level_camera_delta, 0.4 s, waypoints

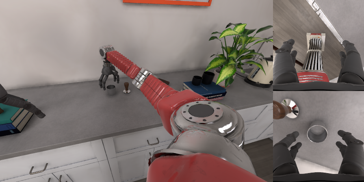R -195 410 706, -7 100 6, -65 0 -76, 106, tips 18 -61 146, 18 61 147, -18 61 147, -18 -61 147. L -347 249 189, 0 100 0, 52 0 86, 126, tips 18 74 147, 18 -74 147, -18 -74 147, -18 74 147. Camera 1406, 0 56 83, 100 0 0

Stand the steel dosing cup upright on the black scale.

R503519501500500500486t500508501i500492500m500492500r500509500 L500500500
